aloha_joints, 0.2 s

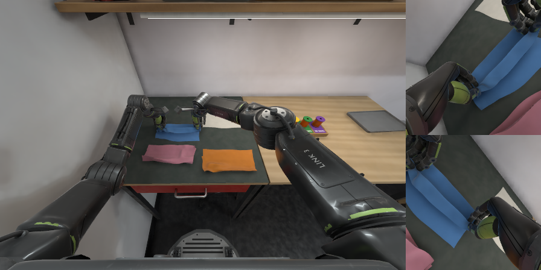R joints 82 -4 -106 39 -101 50 -142, 642 33 863, -14 -4 -99, 96 24 -15, 0, tips 16 43 123, 22 55 125, 4 53 124, -12 49 122, -28 52 110. L joints 48 13 -16 61 25 -78 -6, 638 223 862, -15 3 -99, -96 24 16, 0, tips 16 -44 122, 21 -59 125, 4 -57 124, -13 -55 122, -28 -56 109. Torso joints 448. Base. Head 0 49. Camera 103 1 1414, 66 0 -75, 0 -100 0
[0.831, 0.229, -0.280, 1.073, 0.429, -1.359, -0.108, 0.00, 0.016, -0.044, 0.122, 0.021, -0.059, 0.125, 0.004, -0.057, 0.124, -0.013, -0.055, 0.122, -0.028, -0.056, 0.109, 1.424, -0.065, -1.852, 0.689, -1.768, 0.867, -2.478, 0.00, 0.016, 0.043, 0.123, 0.022, 0.055, 0.125, 0.004, 0.053, 0.124, -0.012, 0.049, 0.122, -0.028, 0.052, 0.110, 0.448, 0.000, 0.000, 0.000, -0.001, 0.850]

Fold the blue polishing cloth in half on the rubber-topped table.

[0.841, 0.226, -0.284, 1.056, 0.429, -1.372, -0.109, 0.00, 0.017, -0.050, 0.119, 0.020, -0.053, 0.123, 0.004, -0.056, 0.124, -0.013, -0.055, 0.122, -0.028, -0.056, 0.109, 1.409, -0.077, -1.820, 0.658, -1.771, 0.893, -2.512, 0.00, 0.016, 0.052, 0.120, 0.021, 0.047, 0.122, 0.004, 0.053, 0.123, -0.012, 0.049, 0.122, -0.028, 0.051, 0.110, 0.448, 0.000, 0.000, 0.000, -0.002, 0.850]
